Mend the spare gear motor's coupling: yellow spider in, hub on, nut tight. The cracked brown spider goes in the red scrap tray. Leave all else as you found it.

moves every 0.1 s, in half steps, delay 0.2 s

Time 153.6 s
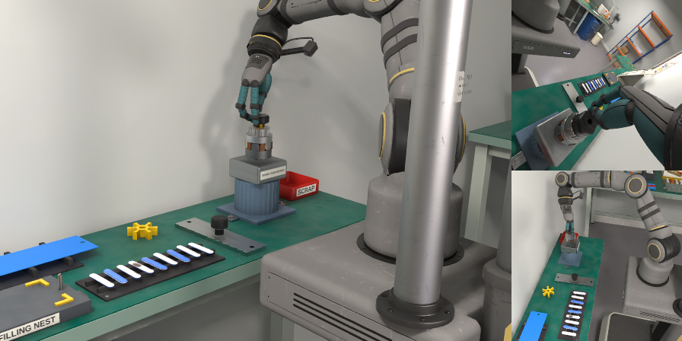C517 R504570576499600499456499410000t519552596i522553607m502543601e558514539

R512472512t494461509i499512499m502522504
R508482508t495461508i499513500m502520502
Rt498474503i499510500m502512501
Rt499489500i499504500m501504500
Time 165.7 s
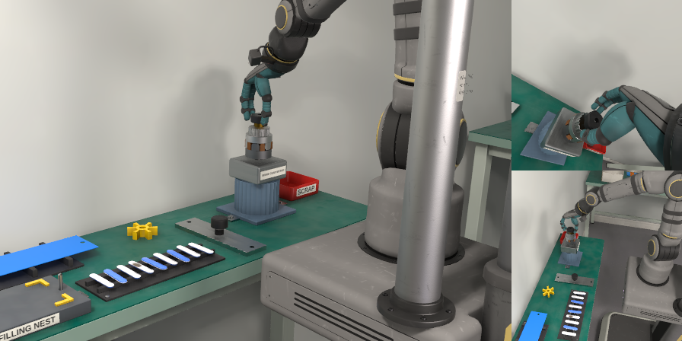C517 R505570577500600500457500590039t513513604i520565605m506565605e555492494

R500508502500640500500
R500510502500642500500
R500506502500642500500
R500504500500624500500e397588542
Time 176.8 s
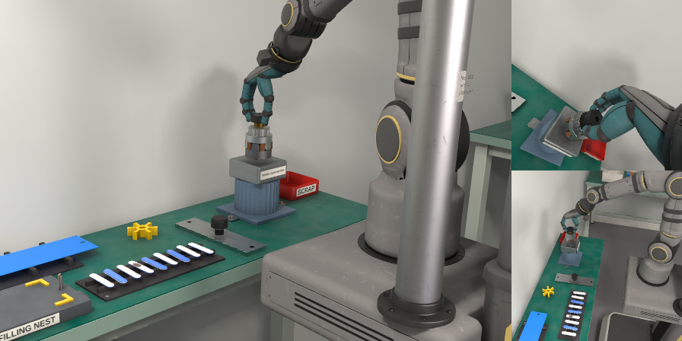C517 R505570577501600500436501577027t513520604i520558605m506561605e557492495

R496498502500378502500
R496498502500364502500
R498500502500358502500e488538610
R498500500498356502500
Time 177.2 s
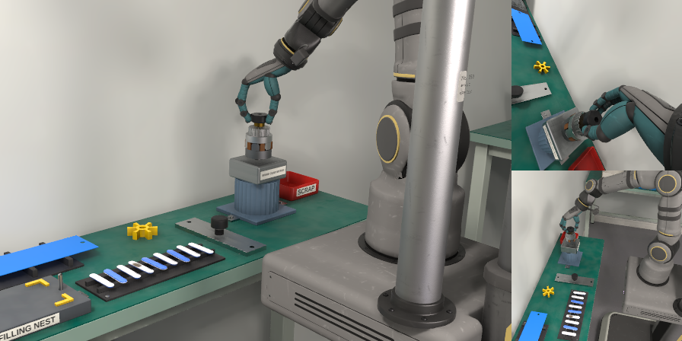C517 R506570577501600500404501527027t513519605i520557605m506560605e556493503

R498500500498356502500t498521493i499494498m499494498
R498500500498356500500
R498500500498362500500
R496500500498400500500
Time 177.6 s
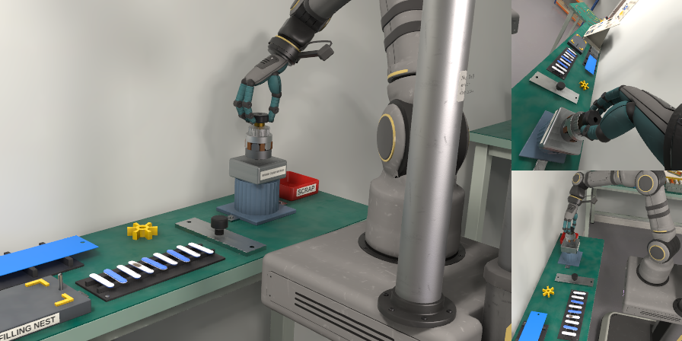C517 R506570577500600501415501447027t515518605i520557605m505559605e553500521

R496500500498444498500
hold
Rt496520494i499492498
hold
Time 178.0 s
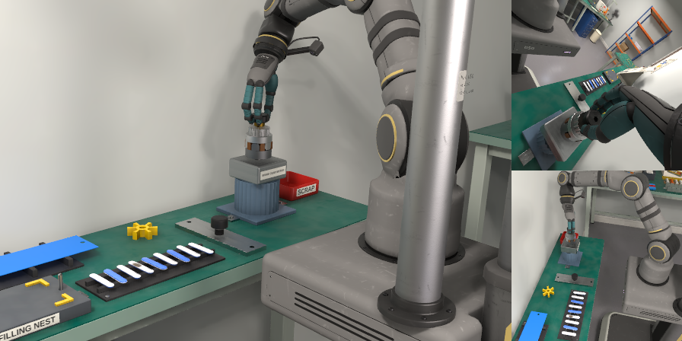C517 R506570577500600500455500411027t515519604i520558605m505559605e549509533

hold
R498500500500500500500
Rt495520494m501493498
hold
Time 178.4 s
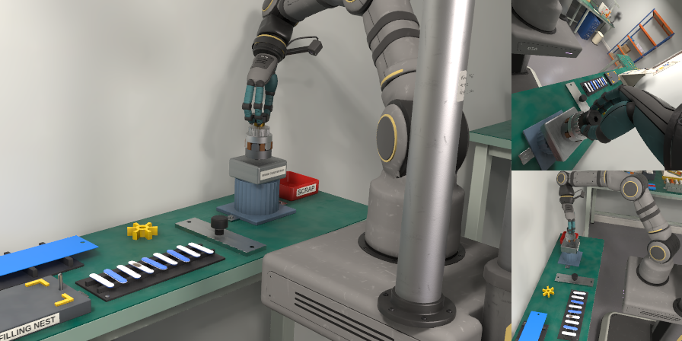C517 R506570577500600500456500410027t515519604i520558605m505559605e548509533

hold
R494500498t497513497i499495499m500495499
Rt500503500i500499500m499499500
R494498498500506498500t501499500i500501500m499500500
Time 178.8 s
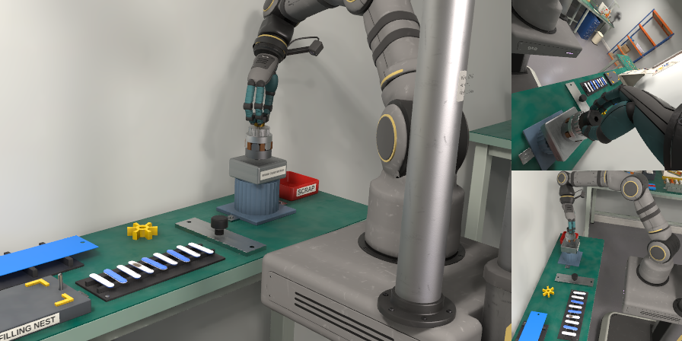C517 R507570577499600500456500410027t513519604i520558605m506560605e548509533

R494498498500516498500t501499500i500502500m499501500
R496498498500540498500t500499500i500503500m500503500
R498498498500568500500t499499500i500503500
R500500498500600500500t499498499i500503500m500503500
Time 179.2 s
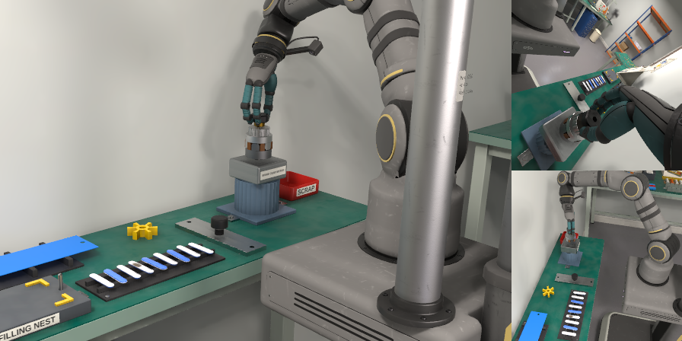C517 R506570577500600500451500413032t515516605i520559605m505561605e549509533

R500500498500622500500m500502500
R500498500500636500500
R500498500500640500500t500501500i500501500
R500498502500642502500
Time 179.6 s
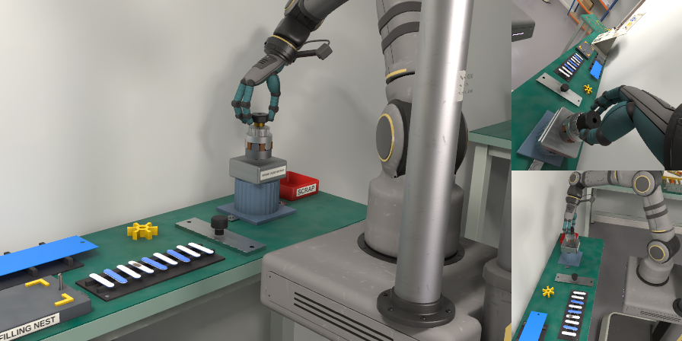C517 R505570577500600501416501445037t513513604i520562605m505564605e553502524

R500500502500640502500t500501500
R500500502500626502500
R500500502500610500500i500501500
R500498502502598500500m500501500
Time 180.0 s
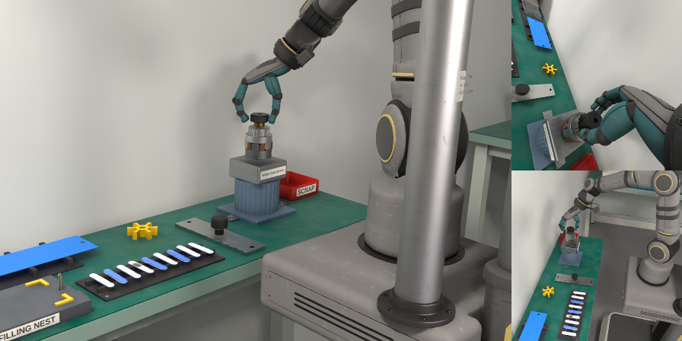C517 R505570577501600500403501525037t514513604i520563605m505564605e556493506

R498498502502590500500t499500501
R496498502502584500500i500501501
R496498502502580500500
R496498504502582500500
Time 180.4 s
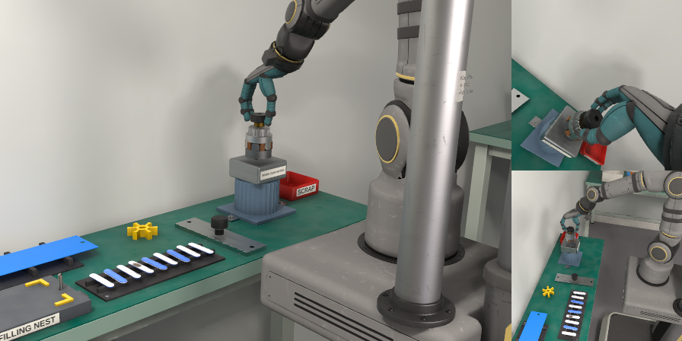C517 R506570577501600499441501580038t513514604i520564605m505565605e557492496

R498498504502592500500
R500496506504600500500
R502496508504614500500
R502496508504626500500
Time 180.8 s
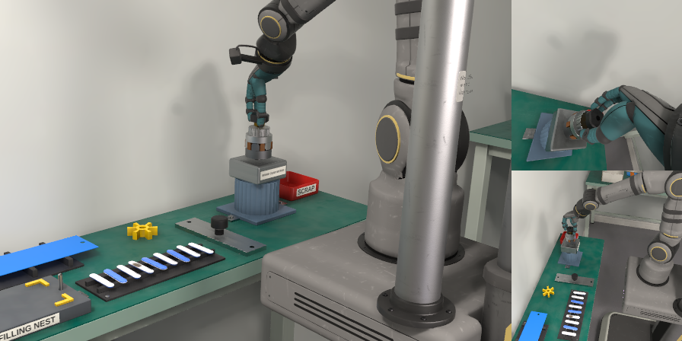C517 R505571577500600498486502599039t513514605i520565606m505565605e556492495

R502498506502638500500
R502498504502640498500
R502500500502610498500
R502502498500564496500
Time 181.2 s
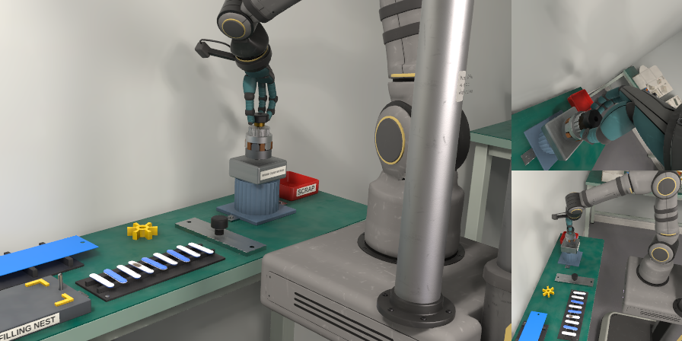C517 R505570578499600500556501583039t513514605i520565606m505565605e550494505

R502502498500526498500
hold
hold
hold
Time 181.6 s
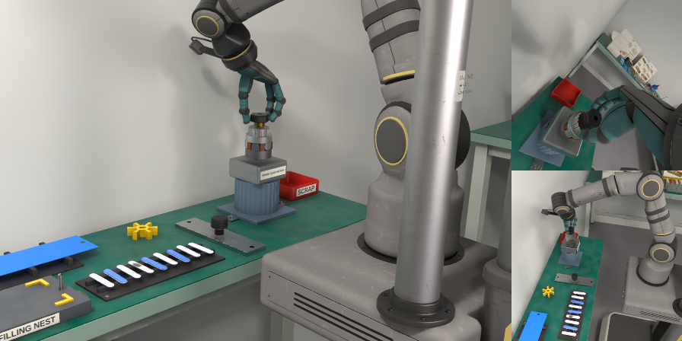C517 R505570578500600501583499556039t513514605i520565606m505565605e543498514

Rt500505500i500494500m500496500
Rt500506500i500493500m500495500
Rt500506500i500493500m500495500
R500498502498498500500t500505500i499498500
R498498502500492500500t500504499i499496499
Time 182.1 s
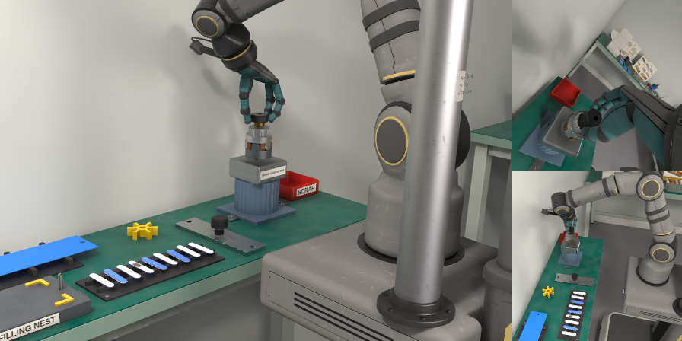C517 R506570578500600501583499556031t513518605i521560606m505562605e543498514

R498500500500484500500t501511497i499492498m500495498
R498500500500460500500t501519495i499488497m500491497
R498498500500432500500t502520494i499487497m500490497
R498498500500400500500t501520494m500489497
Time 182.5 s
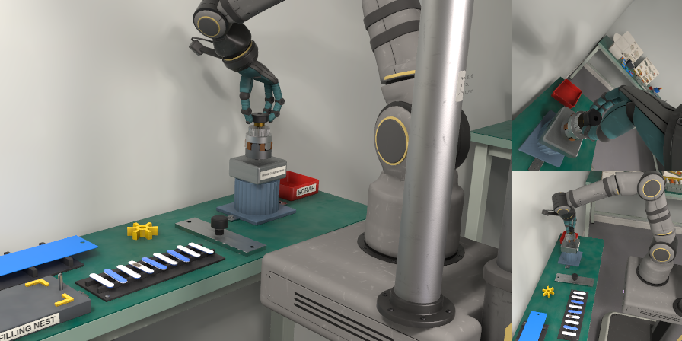C517 R506570578500600500581499559029t513519605i520559606m505561606e543498513

R498498500500380500500t502520494
R498500498500372500500m500490497
R498500498498372500500
R498500498500384500500
